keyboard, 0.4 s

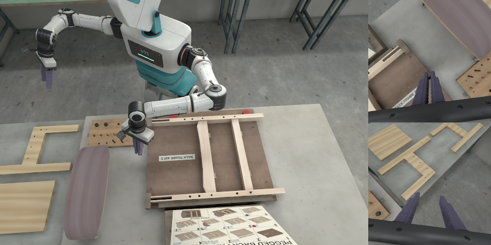R -733 855 708, -39 87 -32, -63 0 77, 54. L -212 893 335, -14 96 -24, -88 -1 47, 7. Base. Camera 1911, 0 88 48, 100 0 0

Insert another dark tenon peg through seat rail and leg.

L> d99 f6 s50 q18 x6
